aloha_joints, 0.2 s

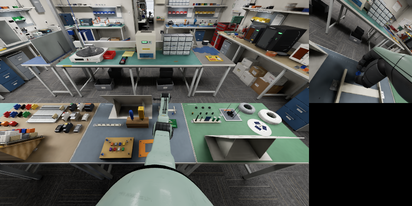R joints 8 47 42 -6 -52 10, 863 -100 22, 0 0 -100, 97 -26 0, 24, tips 20 35 149, 31 78 150, 8 78 150, -14 48 79. Torso joints 628. Base. Head 0 45. Camera 111 0 811, 71 0 -71, 0 -100 0
[0.131, 0.826, 0.726, -0.098, -0.910, 0.169, 0.20, 0.020, 0.035, 0.149, 0.031, 0.078, 0.150, 0.008, 0.078, 0.150, -0.014, 0.048, 0.079, 0.628, 0.000, 0.000, 0.000, 0.001, 0.785]

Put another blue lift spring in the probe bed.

[0.132, 0.827, 0.721, -0.092, -0.906, 0.158, 0.14, 0.020, 0.040, 0.149, 0.031, 0.073, 0.150, 0.008, 0.072, 0.149, -0.014, 0.048, 0.079, 0.628, 0.000, 0.000, 0.000, 0.001, 0.787]
